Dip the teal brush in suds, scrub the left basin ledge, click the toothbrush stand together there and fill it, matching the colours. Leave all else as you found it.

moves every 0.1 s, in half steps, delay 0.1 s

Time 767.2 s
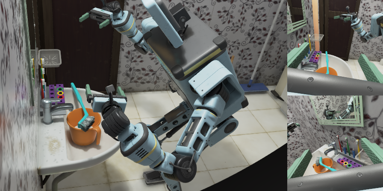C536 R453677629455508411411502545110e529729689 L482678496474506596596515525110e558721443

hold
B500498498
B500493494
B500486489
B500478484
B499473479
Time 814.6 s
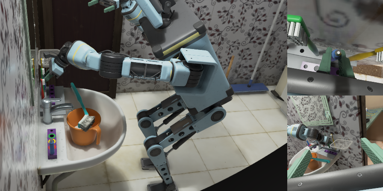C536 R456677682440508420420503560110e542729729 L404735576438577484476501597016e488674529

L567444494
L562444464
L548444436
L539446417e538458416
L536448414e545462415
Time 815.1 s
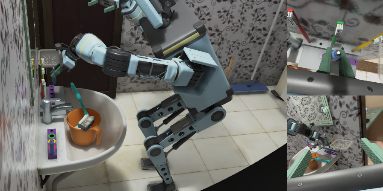C536 R456677682440508420420503560110e541729729 L419720567438577484476501597016e492661514

L537450412500502500500e551468415
L534458409e555476417
L531468403e557486420
L529478400e560496423
L526492397e564504425
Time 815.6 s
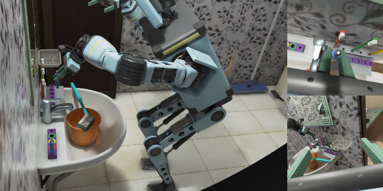C536 R456677682440507420420502560110e541729729 L428709542438577485477501597016e506653492

L523504397e564512430
L517524402e556524440
L510548414499500499500e542530454
L500574433
L492588451
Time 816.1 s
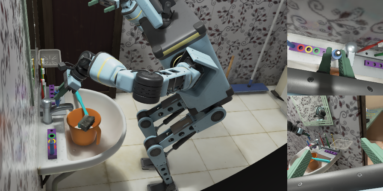C536 R456677682440508420420503560110e541729729 L432715516439577485477502597016e521658474

L485596465
L479590473
L480568483
L485542492
L490518498
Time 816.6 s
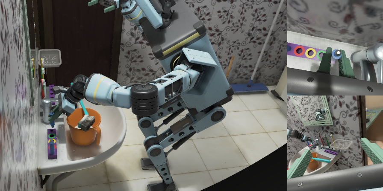C536 R456677682440508420420503560110e541729729 L428737509439578484477502597016e520670472

hold
L501500501
L501500501500502500500
hold
hold
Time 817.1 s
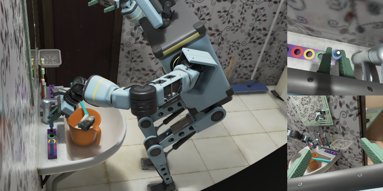C536 R456677682440508420420503560110e541729729 L427739509439577485478502598016e519671473

L500510497e497498503
L500522497499500501500
L500528500
L500532500
L500532497
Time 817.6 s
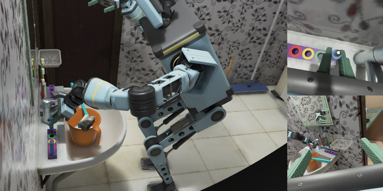C536 R456677682440508420420503560110e542729729 L427743509438577484478502598016e518672473

L499530499
L501536499
L501544499
L501546499
L501542499
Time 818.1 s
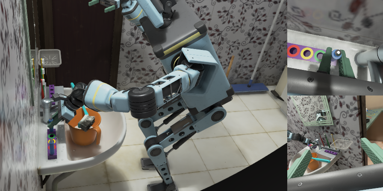C536 R457677682440507420420502560110e542729729 L427745508437576484478502598016e518674473

L501524499
L501506499500500494500
L501500499
hold
hold
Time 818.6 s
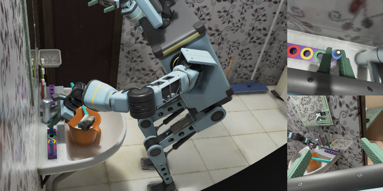C536 R456677682440508420420503560110e542729729 L427745508438577485478502598016e518674473

hold
L501500499499500499511
hold
hold
hold
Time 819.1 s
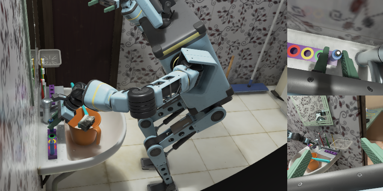C536 R456677682440508420420502560110e542729729 L427745508438577485478502598027e518674473

hold
L499498501
L501496501
L514488504
L527474506
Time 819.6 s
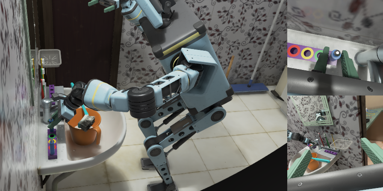C536 R456677682440508420420503560110e542729729 L428744508439577484478503598027e518674473

Re501500501 L540450512e528470483
Re501500501 L547428517e531460483
L524410521500500503500e520458493
L497406530500498503530e499456508
L481430557e468462531
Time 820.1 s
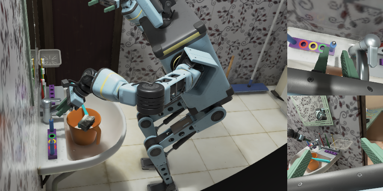C536 R456677682440507420420502560110e542728729 L435726512437576484478502597027e524666470

L475462583500500500500e446474548
L473482602e432482562
L473496609e431488569
L475508610e429498579
L473516609501500501500e434506580
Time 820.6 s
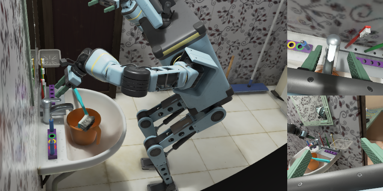C536 R456677682440508420420503560110e542729729 L429719537437576484478502597057e511659483

L476532606e438518581
L480544601e444526582
L483558595501500501500e451536581
L485568588e457542581
L490576579
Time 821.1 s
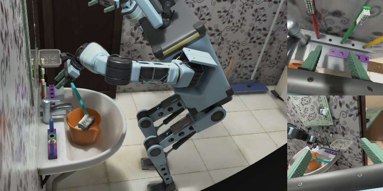C536 R456677682440508420420503560110e542729729 L424730564437576484477501597057e495664506

L490574570500500503500
L493562552
L495538534
L498518515
hold
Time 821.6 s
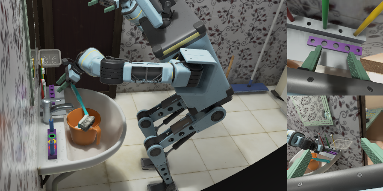C536 R456677682440508420420503560110e542729729 L422746579436575484477501597057e489676522

hold
hold
L488508495
L472520493
L462536491
L462542491
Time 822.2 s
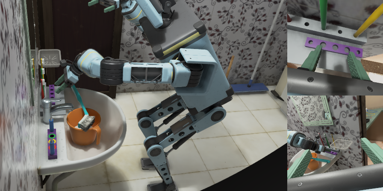C536 R456677682440508420420502560110e542729729 L419748578436575484477501597057e488678523

L475538493
L489528496
L497516500500500500500
L501508501500500500487
hold
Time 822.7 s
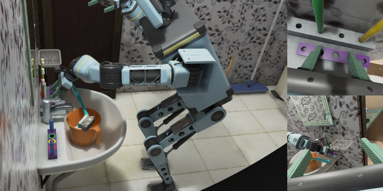C536 R456677682440508420420502560110e542729729 L413755577435575484477501597057e488684526

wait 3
L501508499500500497494
hold
hold
L501492499
L507474499
L525454504e501462486
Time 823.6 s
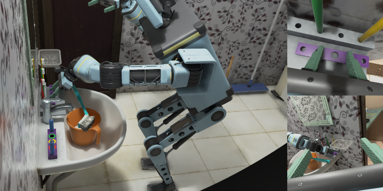C536 R456677682440508420420503560110e542729729 L413755577436575484477501597049e488684526

L542446505e501456483
L538432488e508448466
L526418469
L516410454
L512406447
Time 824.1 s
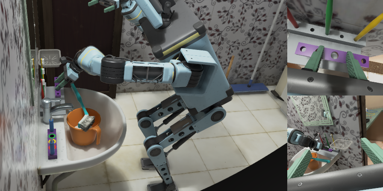C536 R456677682440508420420503560110e542729729 L421739574436575484477501597049e490672518

L513414433499500501500
L516428422e541450429
L520450408
L523468399
L524486394
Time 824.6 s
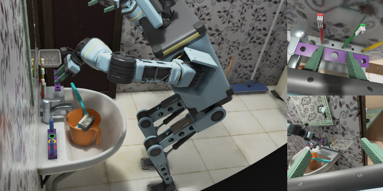C536 R456677682440507420420502560110e542729729 L425718555435575484477501597049e499659499

L524494391
L525500392e565502426
L525500392
L526500394
L525502392
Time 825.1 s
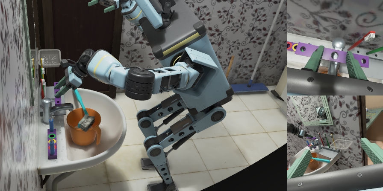C536 R456677682440508420420503560110e542729729 L431716526435575484477501597049e516659478

L522506392e573512449
L515514396
L499532408
L482552422
L477552453499500501500
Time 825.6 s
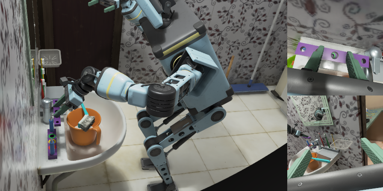C536 R456677682440508420420502560110e542729729 L435720499436575485477501597049e534664465

L481540482
L489520496
hold
hold
hold
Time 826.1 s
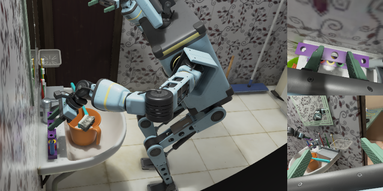C536 R456677682440508420420503560110e542729729 L431729492435574484478501597049e532669465

hold
L501510501
L501522501501500499500
L501530501
L500532500
L501534499
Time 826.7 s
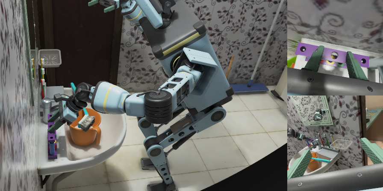C536 R456677682440508420420503560110e542729729 L431733493435575485478500597049e532670465

L500540500
L500542500504500499500
L501552499513500499500e503514497
L501558499517500498500
L503560500521500497500
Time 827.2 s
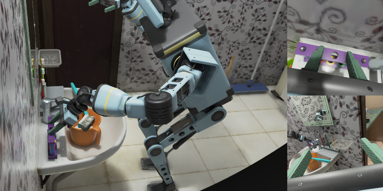C536 R457677683440507420420502560110e542729729 L431735493432572485478499597049e532672464

L503562500
L503562500516500491500
L503562500502500487500
L503562500488500484500
L503562500481500482500
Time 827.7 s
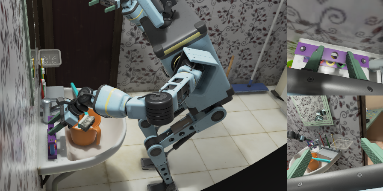C536 R457677683440507420420502560110e542729729 L431735493431571484477500597049e532673464

L503560500480500480500
L504560499480500480500
L503558497
L504546496491500484500
L504530496497500484500
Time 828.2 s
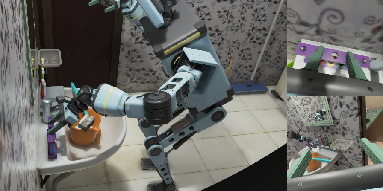C536 R457677683440507420420502560110e542729729 L431735493432571482477503597049e531672465

L504516499501502486500
L503506500502502490500
L501504501
hold
hold
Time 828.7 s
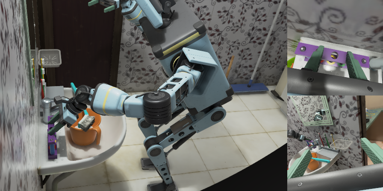C536 R456677682440508420420502560110e542729729 L431735493435575484478501597049e531672465

hold
L503516500504500499500
L503528500508500501500
L503542500514500501500
L503554500518500500500
L503558500520500496500
hold
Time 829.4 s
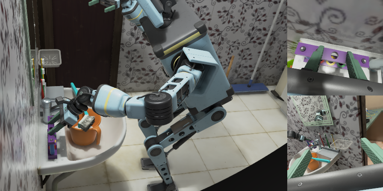C536 R457677683440507420420502560110e542729729 L431735493432571484478500597049e532673464

hold
L503564500523502493500
L503568500526502493500
L503570500
hold
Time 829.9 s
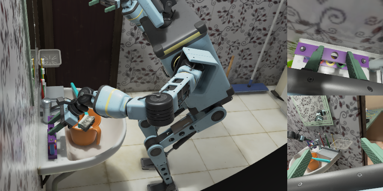C536 R457677683440507420420502560110e542729729 L431735493431571485478498597049e533674464

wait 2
L503570500512500487500
L503570500498500483500
L503570500486500481500e463502519
L503570500476500479500
L503568497476500479500
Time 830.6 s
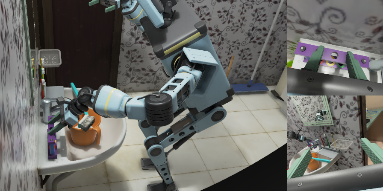C536 R457677682440507420420502560110e542729729 L431735493431570484477500597049e532673464

hold
hold
L504568496
L504552499490500480500
L504534499498500483500
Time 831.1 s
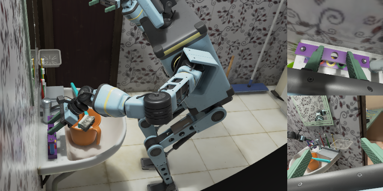C536 R457677683440507420420502560110e542729729 L431735493431570482477503597049e531673465

L504518499501502486500
L503506500502502490500
L503504500502502493500
L501504501
hold
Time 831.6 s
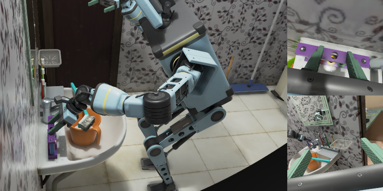C536 R456677682440508420420503560110e542729729 L431735493435574484478501597049e531671465

hold
L503514500500500503500
L503526500499500508500
L506536500498500510500
L506548500500500506500
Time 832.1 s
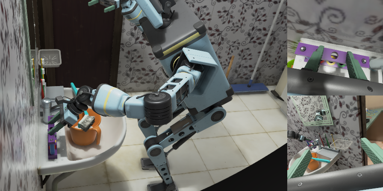C536 R456677682440507420420502560110e542729729 L431735493432571483478501597049e532673464

L506550500501500499500
hold
hold
L504538499
L503524500
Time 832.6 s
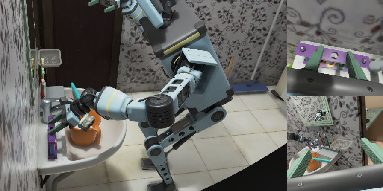C536 R457677683440507420420502560110e542729729 L432735493427566482478501597049e533675463

L501514499
L501506499
L500502500
hold
hold
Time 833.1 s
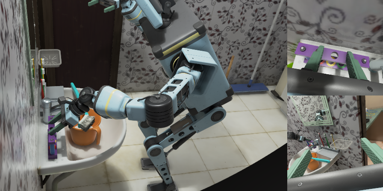C536 R456677682440508420420503560110e542729729 L431735493429569483478501597049e533674464

L500502500501500499510
L501502499501500499508
hold
L500502500
hold
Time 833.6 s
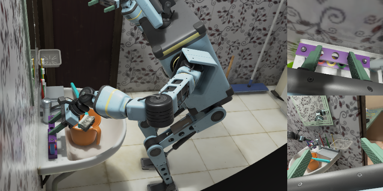C536 R456677682440508420420502560110e542729729 L432735493430569483478501597057e533674464

hold
L500498500
L504488502
L508472503e510480496
L512456519
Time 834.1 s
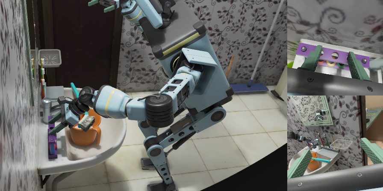C536 R456677682440508420420503560110e542729729 L432734493430570483478501597057e534673463

L512448538501500499500
L506452564502500496500
L499456584500500494465
L494466596500500494500
L490476600500498494500e435470547
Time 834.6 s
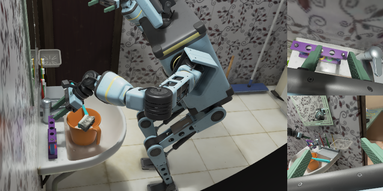C536 R456677682440508420420503560110e542729729 L434722506432571484478501597056e530666466

L482488601502498496500e428472558
L478494599502500496500
L478502599502500496500
L473506596502500496500
L467528580500500494500
